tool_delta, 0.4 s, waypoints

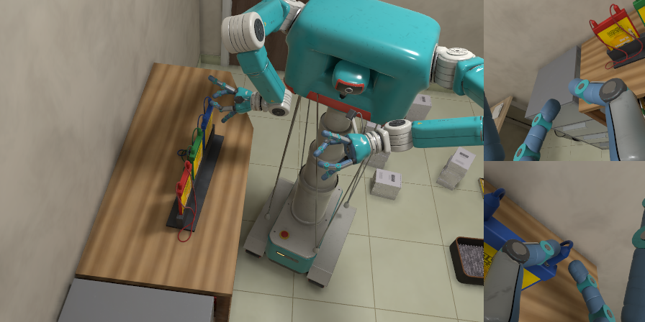R -27 988 1045, -95 22 23, 23 -3 97, 16, tips 0 -15 123, 90 0 114, 0 15 123, -95 0 109. L 255 870 720, -95 21 -23, -24 0 97, 16, tips 0 15 123, 96 0 108, 0 -15 123, -96 0 108. Base. Camera 1196, 5 78 63, 100 -6 0

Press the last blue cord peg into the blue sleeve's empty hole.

R503500512499499500501t500500500i503500497m500500500r498500499 L500500500t500500500i499500500m500500500r500500500 B500500500
